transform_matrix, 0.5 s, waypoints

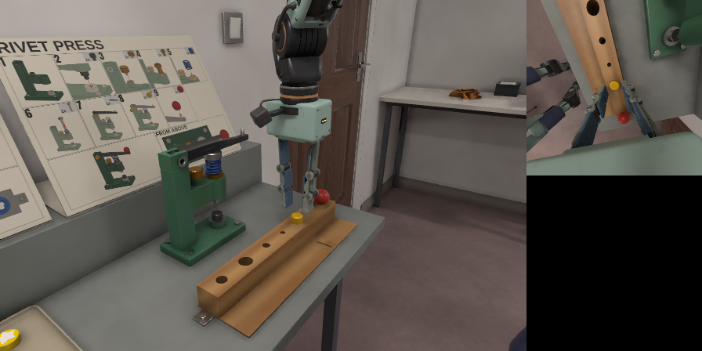R 492 30 92, -1 0 -100, 100 -6 -1, 32. Base. Camera 222 540 375, 52 -77 -38, -83 -55 -1
matrix: 0.057 0.998 -0.008 0.492 0.998 -0.057 -0.003 0.030 -0.003 -0.008 -1.000 0.092; gripper: 0.032
base: 0.000 0.000 0.000

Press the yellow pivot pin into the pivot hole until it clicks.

matrix: 0.063 0.998 0.004 0.492 0.998 -0.063 -0.004 0.030 -0.004 0.004 -1.000 0.072
